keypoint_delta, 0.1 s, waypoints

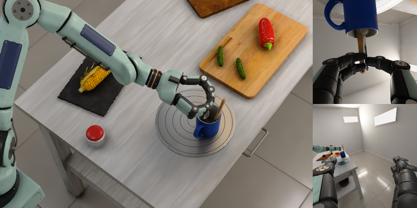R -391 1230 231, 92 12 37, 34 20 -92, 152, tips 0 -92 177, 15 90 178, -15 90 178. L 126 1344 867, 92 28 -28, 30 -3 95, 0, tips 0 12 158, 15 -7 160, -15 -7 160. Camera 2462, -3 84 54, 100 3 0

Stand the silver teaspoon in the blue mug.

R500500500 L500521500499505501499505501t500498499i500501499m500501499
